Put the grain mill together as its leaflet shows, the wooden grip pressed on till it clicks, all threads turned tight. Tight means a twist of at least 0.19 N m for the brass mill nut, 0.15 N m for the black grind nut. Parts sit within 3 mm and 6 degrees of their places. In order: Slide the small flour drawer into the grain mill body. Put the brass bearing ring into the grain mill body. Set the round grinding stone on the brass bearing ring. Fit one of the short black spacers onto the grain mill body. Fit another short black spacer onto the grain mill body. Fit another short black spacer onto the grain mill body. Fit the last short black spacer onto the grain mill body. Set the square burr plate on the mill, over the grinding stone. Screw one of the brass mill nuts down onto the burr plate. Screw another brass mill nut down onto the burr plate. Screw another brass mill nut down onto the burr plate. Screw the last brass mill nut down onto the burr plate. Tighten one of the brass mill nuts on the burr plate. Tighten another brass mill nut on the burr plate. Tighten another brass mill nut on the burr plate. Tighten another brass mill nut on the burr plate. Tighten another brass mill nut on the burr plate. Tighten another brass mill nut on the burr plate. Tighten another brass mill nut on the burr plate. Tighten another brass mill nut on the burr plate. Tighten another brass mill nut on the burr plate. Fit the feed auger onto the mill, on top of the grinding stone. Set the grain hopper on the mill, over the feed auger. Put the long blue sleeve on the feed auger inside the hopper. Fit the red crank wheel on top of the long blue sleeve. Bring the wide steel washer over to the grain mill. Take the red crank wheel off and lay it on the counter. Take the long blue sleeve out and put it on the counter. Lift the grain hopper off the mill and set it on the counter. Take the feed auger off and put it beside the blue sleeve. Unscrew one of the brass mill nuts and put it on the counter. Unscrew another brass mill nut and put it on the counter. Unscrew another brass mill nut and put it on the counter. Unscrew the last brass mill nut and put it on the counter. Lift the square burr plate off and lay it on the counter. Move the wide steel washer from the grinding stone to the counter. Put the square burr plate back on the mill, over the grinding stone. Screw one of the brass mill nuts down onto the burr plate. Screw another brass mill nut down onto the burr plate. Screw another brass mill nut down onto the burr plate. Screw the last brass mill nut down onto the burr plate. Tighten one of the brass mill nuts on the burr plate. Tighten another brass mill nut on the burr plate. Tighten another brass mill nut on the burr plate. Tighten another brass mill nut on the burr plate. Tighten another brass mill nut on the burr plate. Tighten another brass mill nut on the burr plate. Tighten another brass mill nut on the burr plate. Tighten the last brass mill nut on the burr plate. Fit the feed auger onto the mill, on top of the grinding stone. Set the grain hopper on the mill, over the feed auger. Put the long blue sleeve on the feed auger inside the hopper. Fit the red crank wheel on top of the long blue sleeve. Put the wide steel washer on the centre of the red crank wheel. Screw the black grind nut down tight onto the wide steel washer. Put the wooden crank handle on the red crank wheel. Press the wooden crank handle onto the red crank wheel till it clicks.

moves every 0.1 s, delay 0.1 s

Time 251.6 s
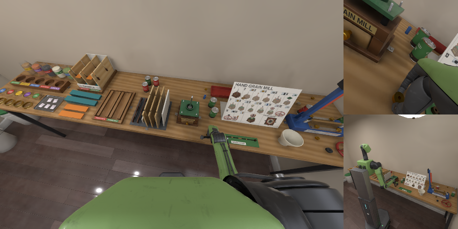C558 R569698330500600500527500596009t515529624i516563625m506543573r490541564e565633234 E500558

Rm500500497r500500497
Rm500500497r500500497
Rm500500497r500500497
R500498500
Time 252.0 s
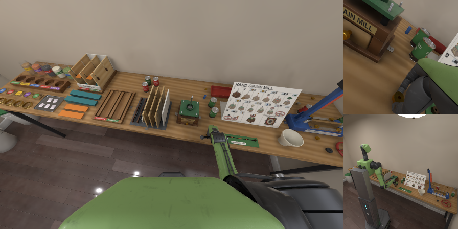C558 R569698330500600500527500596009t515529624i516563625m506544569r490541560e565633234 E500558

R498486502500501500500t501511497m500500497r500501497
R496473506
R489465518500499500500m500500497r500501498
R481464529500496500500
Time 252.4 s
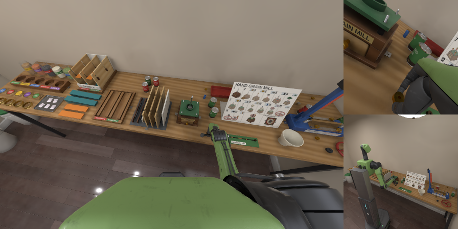C558 R568691332500600500527500596009t515529624i516563625m507544566r490542558e565633234 E500558

R475464534499494500500t502511497m500501498r500501499
R474464534499493500500
R474463532500493500500
R475462529500492500500
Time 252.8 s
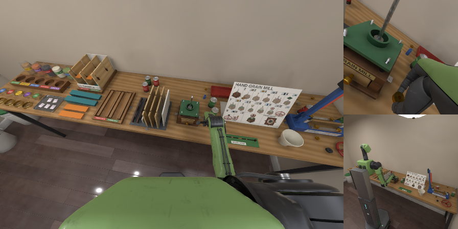C558 R558675345500600499519501598009t516529624i516563625m507545564r490543556e559634246 E500558

R475461526500492500500
R476464523501492500500
R482482517501494500500
R489499510500496500500
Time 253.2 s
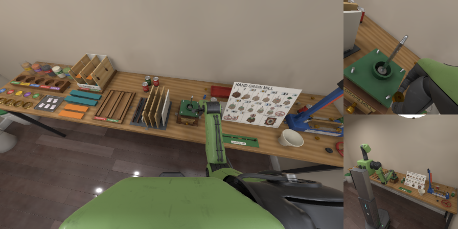C558 R548660356500600500508500600009t516529624i516563625m507545564r490543556e552632260 E500558

R495505504
hold
hold
hold
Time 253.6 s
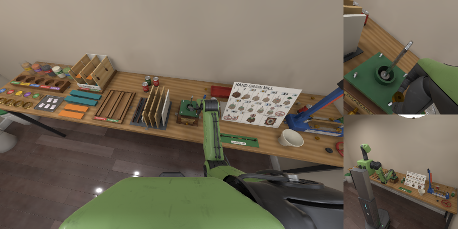C558 R546661358500600500505500600009t516529624i516563625m507545564r490543556e549632263 E500558

R499506500
R499511500
R499512499
R500510499
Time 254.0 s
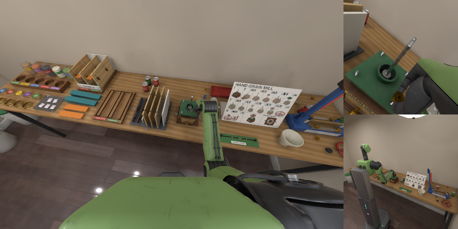C558 R546664357500600500505500600009t516529624i516563625m507545564r490543556e549632262 E500558

R500510500
R500510500500500500500
hold
R499502500
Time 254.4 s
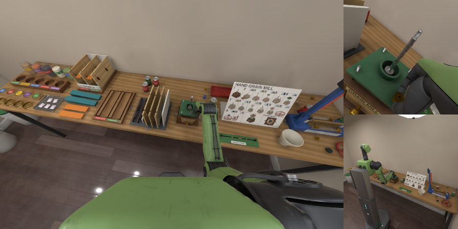C558 R546668357500600500505500600009t516529624i516563625m507545564r490543556e549632261 E500558

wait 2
Rt501506499i500495499
Rt501500500i500499500
R500501500t500498500i500501500
R500503499t500497500i500503500
R500503494t500497500i500504500
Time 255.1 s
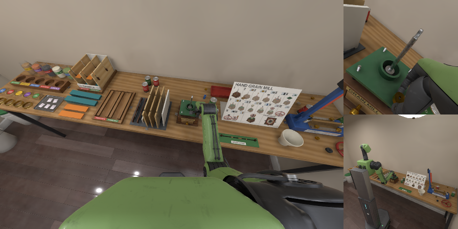C558 R546669357500600500505500600013t515527624i515565626m507545564r490543556e549632261 E500558

R501501489t500496500i500506500m500500502r500499502
R505499489500502500500i500505500m500499506r500499505
R510500490500503500500m500500506r500499505
R510500489500503500500i500498499m500500506r500499506
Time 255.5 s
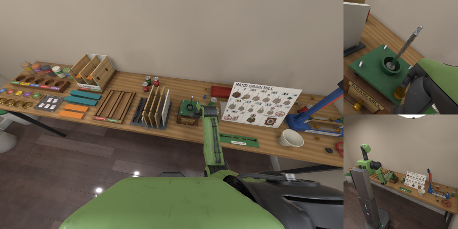C558 R547669354500600500507500600021t515524624i515575626m507544567r490541560e550633258 E500558

R506501487500502500500i500495499m500500505r500499505
R499500486500500500500i500494499
R493500487500498500500
R487500492499496500500i501493499m500500501r500500501
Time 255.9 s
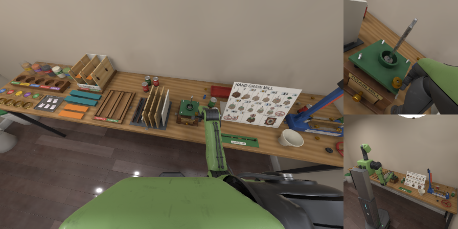C558 R549669349500600501509499600021t515523624i514575625m507544573r490540565e551634253 E500558

R484500497499495500500
R483499504500495500500i501499500
R486500509500495500500
R491500513i500504501
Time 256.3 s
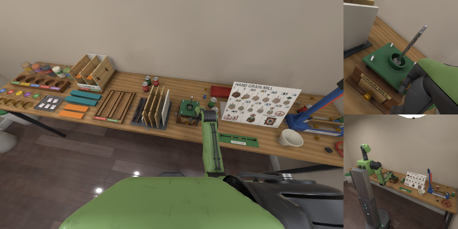C558 R543669349500600500501500600016t515523624i516565624m507544574r490540566e548634253 E500558

R498500514i500506501
R504500513500501500500i499505501
R509500511500503500500i499506501
R514500507500505500500
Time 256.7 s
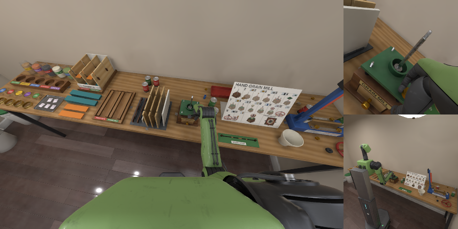C558 R543669353500600500501500600018t515523624i516568625m507544574r490540566e547634256 E500558

R518500502500505500500i498505501
R517500494500505500500i498500500
R513500489500504500500i499497500
R505500487i500496499
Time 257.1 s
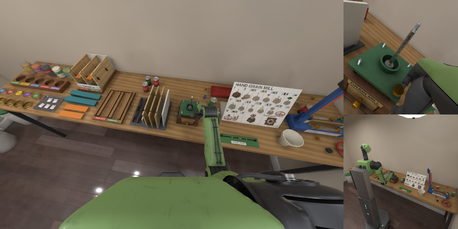C558 R549669352500600500509500600021t515523624i514575626m507544574r490540566e551633256 E500558

R498500487i500495499
R493500489500498500500
R489500491500496500500i501493499
R484500496500495500500i502492499
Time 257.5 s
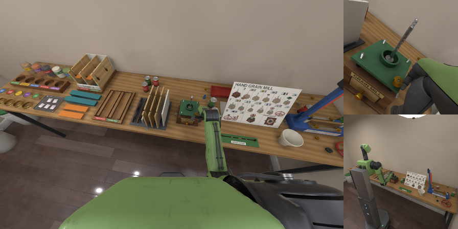C558 R548669348500600500508500600022t515523624i513576626m507544574r490540566e551634252 E500558

R480500501500494500500i502493500
R480500509500495500500
R487501514500496500500i500503501
R498501516i500503500
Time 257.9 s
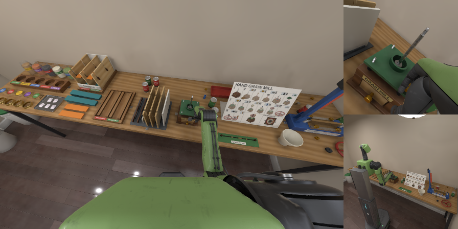C558 R543669349500600500502500600017t515523624i516566625m507544574r490540566e548634253 E500558

R505500513500501500500i499503500
R509499509500503500500i499504500
R514499505500505500500
R518499501500505500500i498505501
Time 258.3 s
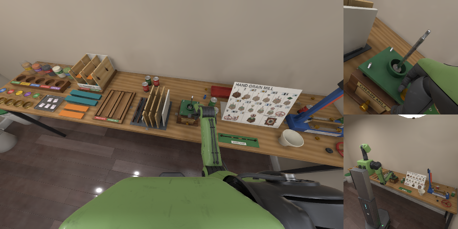C558 R544669354500600500503500600019t515523624i516570625m507544574r490540566e548633257 E500558

R518500495500505500500i498500500
R514501489500504500500i499497500
R507500486i500496499
R497499486500500500500i500496499
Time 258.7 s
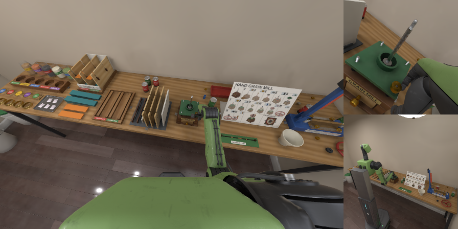C558 R549669351500600500509500600020t515523624i514573626m507544574r490540566e551634254 E500558

R492500489500498500500i500497500
R488501493500496500500i501496500
R484500497500495500500i501496500
R481500503500494500500
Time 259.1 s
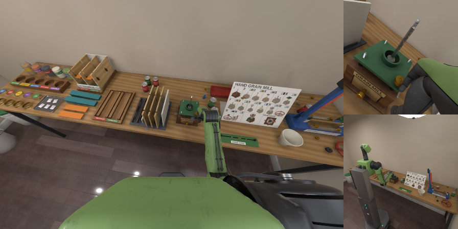C558 R547669348500600501506499600018t515523624i515568625m507544574r490540566e550634252 E500558

R482501509499495500500
R489501514499497500500i500505501
R498501515i500506501
R505500513500501500500
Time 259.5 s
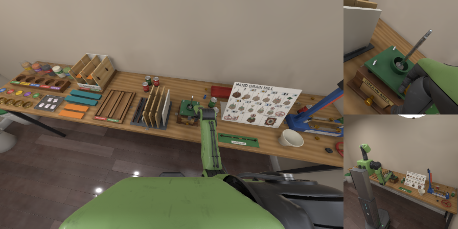C558 R543669351500600500501500600018t515523624i516567625m507544574r490540566e547634255 E500558

R510499510501503500500i499505500
R514499506501504500500
R517500501500505500500i498503500
R517501495500505500500
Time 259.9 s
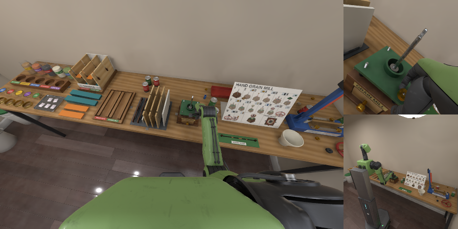C558 R547669354500600500506500600022t515523624i515576626m507544574r490540566e550633257 E500558

R513500489500504500500i499496500
R506499486i500495500
R498500486500500500500
R492500489500498500500i500496499
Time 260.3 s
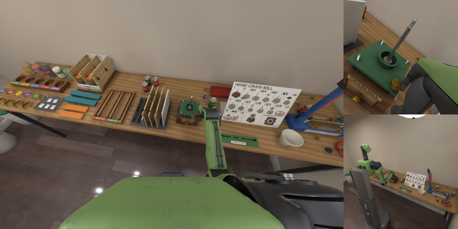C558 R549669350500600500509500600021t515523624i514574626m507544574r490540566e551634254 E500558

R488500492499496500500i501495499
R485500497500495500500i501495499
R482500503500495500500
R484501510500495500500
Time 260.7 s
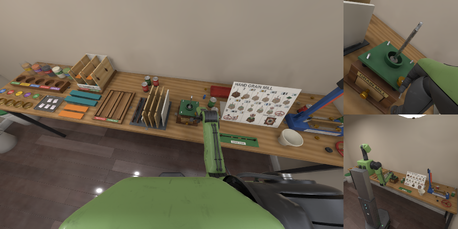C558 R545669348500600500504500600017t515523624i515566624m507544574r490540566e548635252 E500558

R489501514i500504501
R497501515i500505501
R504500513500501500500i500507502
R510500511500503500500i499508502
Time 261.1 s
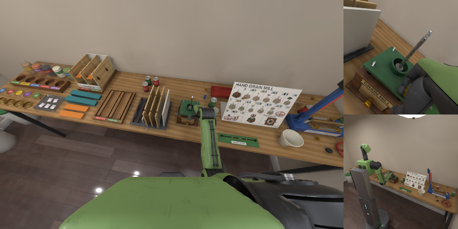C558 R542669352500600500501500600017t515523624i516566624m507544574r490540566e547634255 E500558

R514500507500504500500i498507501
R518500501500505500500i498505500
R517500495500505500500i498500499
R513500490500504500500i499497499
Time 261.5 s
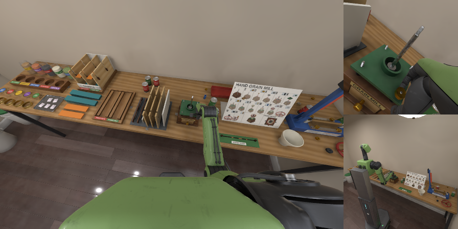C558 R547669353500600500507500600022t515523624i515576626m507544574r490540566e550633257 E500558

R505500487i500496500
R498500487500500500500i500496500
R493500489500498500500i501495500
R488500492499496500500i502493499
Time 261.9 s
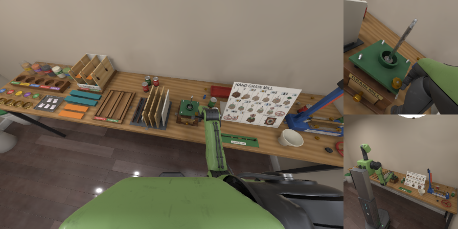C558 R549669348500600501508499600022t515523624i513576626m507544574r490540566e551634252 E500558

R484500496500495500500i502492499
R481500503500494500500
R482500509500495500500
R489501514i500504501
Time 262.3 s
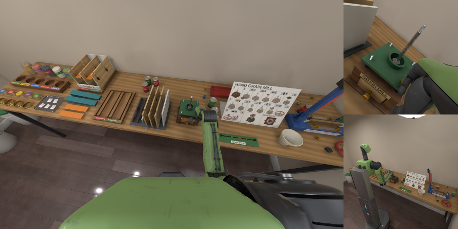C558 R544669348500600500502500600017t515523624i516566624m507544574r490540566e549635252 E500558

R498501515i500503501
R505500512500501500500i500504501
R508499509500502500500
R507499506i499505500
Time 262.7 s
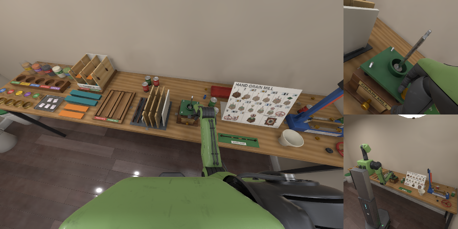C558 R543669353500600500502500600017t515523624i517567625m507544574r490540566e547634256 E500558

R506500503i498505500
R505500500500501500500i498502500
Ri498501500
Ri498498500
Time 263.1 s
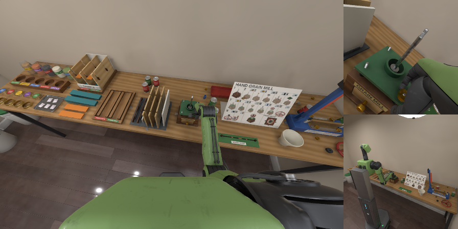C558 R544669354500600500503500600021t515523624i515575626m507544574r490540566e548633257 E500558

R500500499i499496499
R505500499500502500500
R512500498500504500500i500494499
R514500494500504500500i501493499
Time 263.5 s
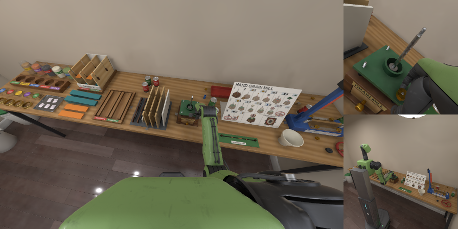C558 R546669354500600500505500600022t515523624i514575625m507544574r490540566e549633257 E500558

R512500490500504500500
R505500486i501492499
R499500486500500500500i501493500
R492500488500498500500
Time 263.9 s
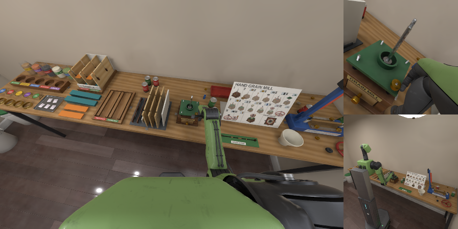C558 R549669350500600500509500600019t515523624i514570625m507544574r490540566e551634254 E500558

R488500492500496500500
R486500498500495500500i501500500
R485500503500495500500i500503500
R487500509500496500500i500504500
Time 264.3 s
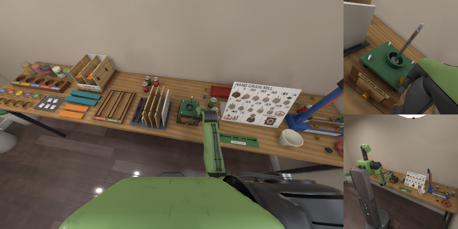C558 R545669348500600501504500600016t515523624i516565625m507544574r490540566e549635251 E500558

R491500512500497500500i500506501
R498500514i500507501
R504501513500501500500i499507501
R510500510500503500500i499506501
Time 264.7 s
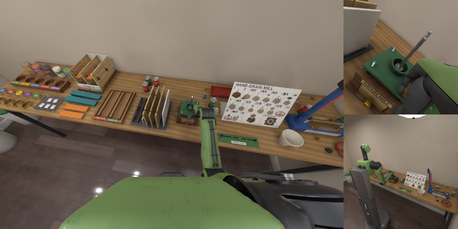C558 R543669352500600500501500600018t515523624i516569625m507544574r490540566e547634255 E500558

R514500506500505500500
R516500500500505500500i498502500
R515500494500505500500
R511500489500504500500i499497499
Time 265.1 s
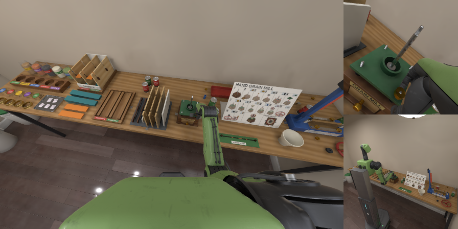C558 R547669354500600500507500600022t515523624i515576626m507544574r490540566e550633257 E500558

R506500487i500495499
R499500487500500500500i500495499
R493500488499498500500i501494500
R488500492499496500500i501495500
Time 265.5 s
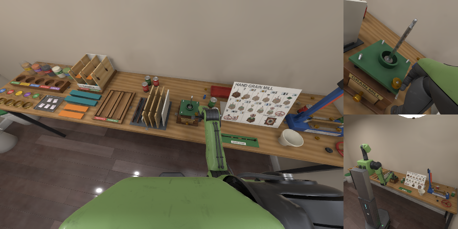C558 R549669349500600500509500600020t515523624i514573625m507544574r490540566e552634253 E500558

R485500497500495500500
R483500503500495500500
R485500509500495500500
R490501513i500504501
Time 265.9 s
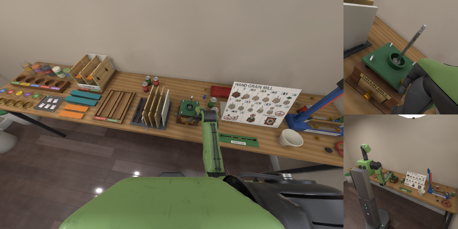C558 R544669348500600500503500600017t515523624i515566625m507544574r490540566e548635252 E500558

R497501515i500505501
R504500513500501500500i500505501
R510499511500503500500i499506501
R514500506500504500500i499506501
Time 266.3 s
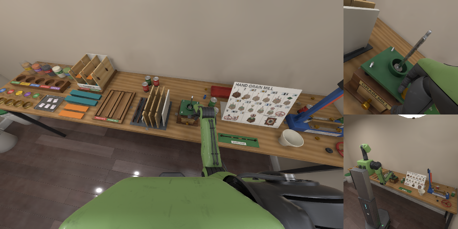C558 R543669353500600500502500600018t515523624i517569626m507544574r490540566e548633257 E500558

R517500502500505500500i498505500
R517501495500505500500i498500499
R514500489500504500500i498497499
R506499486i499496499
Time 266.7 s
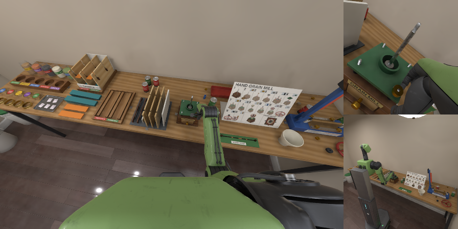C558 R548669353500600500508500600022t515523624i514576626m507544574r490540566e550633257 E500558

R498499486500500500500i500496500
R493500489500498500500i501496500
R488501492500496500500i501495500
R485500498500495500500i501497500
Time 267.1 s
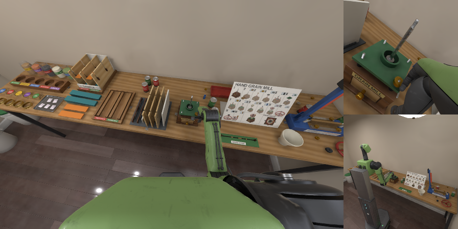C558 R548669348500600500508500600020t515523624i514572625m507544574r490540566e551634252 E500558

R482500503500495500500
R485500509500495500500i501502500
R490501513
R497500515i500504500
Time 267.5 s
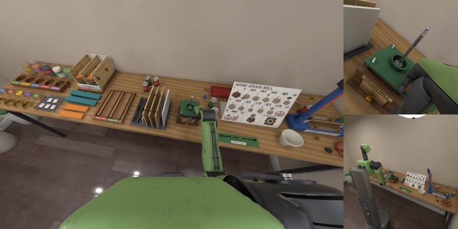C558 R543669349500600500501500600017t515523624i516567625m507544574r490540566e548634253 E500558

R504500514500501500500i499506501
R510500510500503500500i499505501
R513500506500504500500
R517500500500505500500
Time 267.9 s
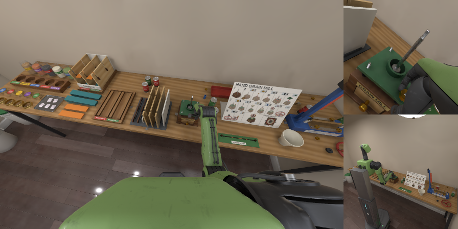C558 R545669354500600500504500600021t515523624i516574626m507544574r490540566e549633258 E500558

R517500495500505500500
R512500489500504500500i499497499
R505500486i499495499
R498500486500500500500i500496499
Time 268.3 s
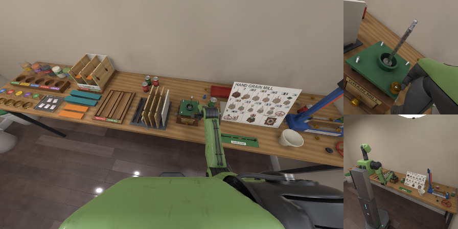C558 R549669351500600500509500600021t515523624i514575625m507544574r490540566e551634254 E500558

R493500489500498500500i501495500
R488500493500496500500i501496500
R485500497500495500500
R483500503500495500500
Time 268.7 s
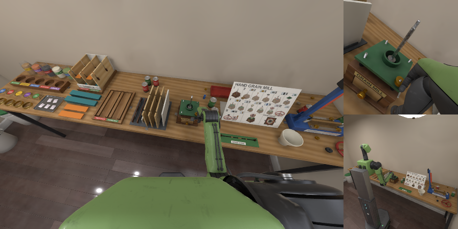C558 R547669347500600500506500600018t515523624i515568625m507544574r490540566e550634251 E500558

R484500509500495500500
R490501513i500504501
R497501515i500505501
R505500513500501500500
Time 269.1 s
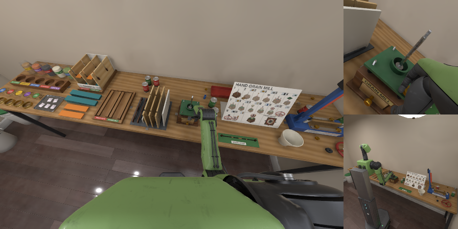C558 R543669350500600500501500600017t515523624i516567625m507544574r490540566e547634253 E500558

R510499511500503500500i499505500
R514500506500504500500i498505500
R517500501500505500500
R517500494500505500500
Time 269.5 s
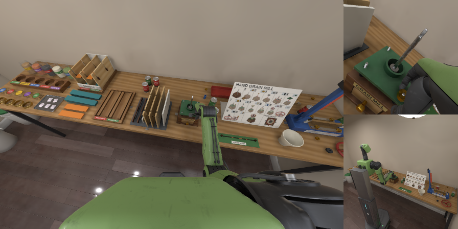C558 R547669354500600500506500600021t515523624i515575626m507544574r490540566e550633257 E500558

R513500489500504500500i499497500
R505500486i500496500
R498500486500500500500i500496500
R493500489500498500500i501495500
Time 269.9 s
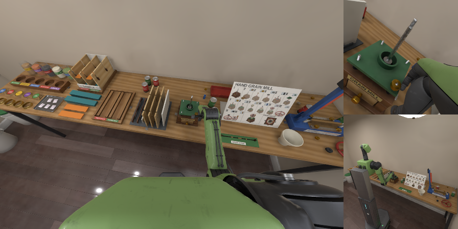C558 R549669350500600501509499600022t515523624i514576626m507544574r490540566e552634253 E500558

R488500492499496500500i501493499
R484500497500495500500i501493499
R481500502500494500500i501496499
R483500509500495500500
